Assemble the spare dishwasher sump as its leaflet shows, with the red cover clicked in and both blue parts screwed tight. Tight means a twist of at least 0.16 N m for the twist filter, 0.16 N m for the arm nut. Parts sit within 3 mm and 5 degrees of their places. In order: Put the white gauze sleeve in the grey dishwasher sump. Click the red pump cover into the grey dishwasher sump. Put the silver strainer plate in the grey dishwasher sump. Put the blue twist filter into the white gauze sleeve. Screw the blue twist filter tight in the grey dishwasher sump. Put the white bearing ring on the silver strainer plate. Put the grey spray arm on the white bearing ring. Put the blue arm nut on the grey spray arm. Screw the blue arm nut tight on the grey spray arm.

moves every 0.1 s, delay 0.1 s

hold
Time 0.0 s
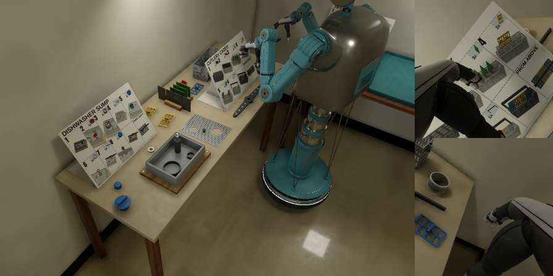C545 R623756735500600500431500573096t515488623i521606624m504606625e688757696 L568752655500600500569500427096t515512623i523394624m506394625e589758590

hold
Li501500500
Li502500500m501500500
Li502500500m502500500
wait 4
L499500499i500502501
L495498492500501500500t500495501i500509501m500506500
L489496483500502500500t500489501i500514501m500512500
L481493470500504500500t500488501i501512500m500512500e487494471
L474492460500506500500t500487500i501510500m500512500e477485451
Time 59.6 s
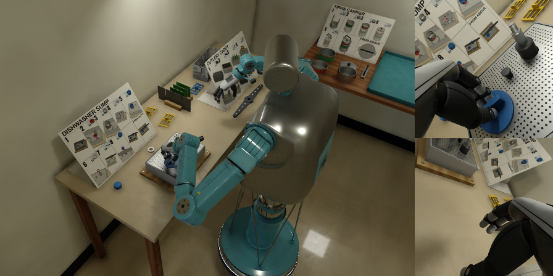C545 R534775597500600500405500469070t515504624i524589625m506589625e626736618 L470785498498600502583503445005t515463624i523444626m507444625e495750411

L501501500500524499500t504471486i497516493m498515492
L501501500499538499500t504471486
L501501500499547499500
L501501500499549499500e489473493
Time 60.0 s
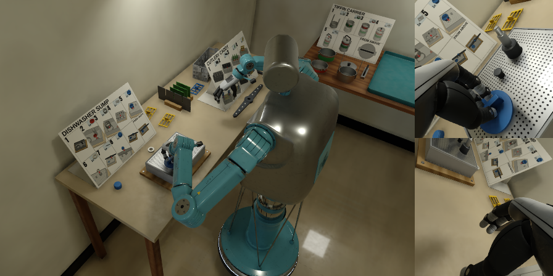C545 R534775597500600500405500469070t515504624i524589625m506589625e626736618 L470785499499600501561502421003t515463624i523443626m502445625e494743406

L500501499499547500500
L500501499499548500500
L501501499499550500500
L501501499499551500500t502471486i497518492m504512493
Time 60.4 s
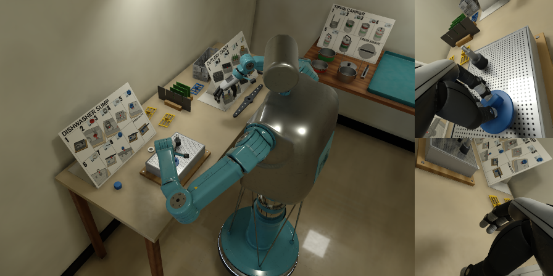C545 R534776597500600500405500469070t515504624i524589625m506589625e626736618 L470785499500600500495500400003t516463624i523443626m501446624e489736407

L501501499499552500500
L501501499500553500500
L501501499500554500500e482501544
L500501498499554501500
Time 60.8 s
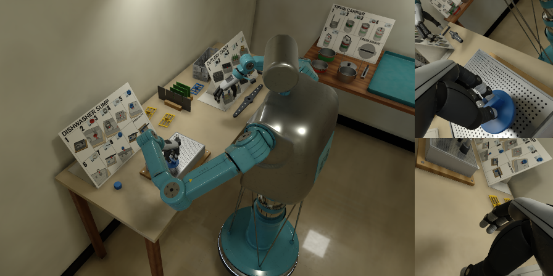C545 R534776597500600501405500469070t515504624i524589625m506589625e626736618 L471785499500600501427500431003t516464624i526445625m504445625e483739422

L500501498499553501500e486493544
L500501499499552501500e485482539
L500501499499550501500e485472534
L499501499500546500500e487468530
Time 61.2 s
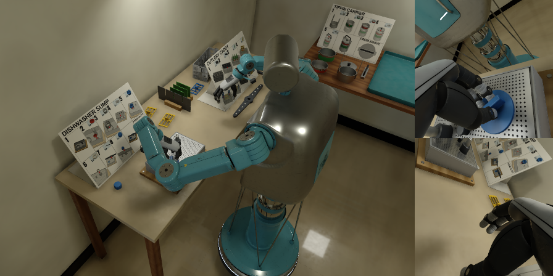C545 R534775597500600501405500469070t515504624i524589625m506589625e626736618 L471785499500600501400500503004t515464624i526445625m504445625e476735440

L499501499500542500500e490468526
L499501499500538501500e493471522
L498501499500535501500t499470486m501511494e496477519
L498501499500533500500e497480517
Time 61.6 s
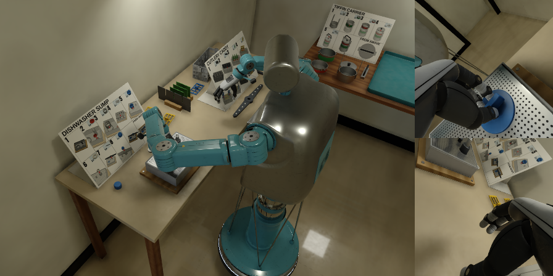C545 R534776597500600500405500469070t515504624i524589625m506589625e626736617 L471786499500600501421500561003t518464624i526444625m504447624e472722452

L498501499500532500500e498484513
L497501499500530501500m501508496e499484511
L497501499501528501500
L496501499501520501500t493469486i495520491m500502499
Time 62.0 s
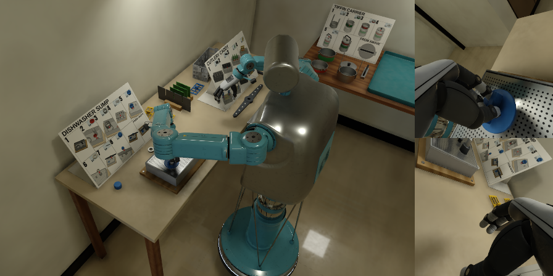C545 R534775597500600500405500469070t515504624i524589625m506589625e626736618 L472785499501600500456500590003t522465624i525441626m505451622e472715458

Lt490469486m500499501
hold
Lt491469486i495519492m500506496
Lt493470487
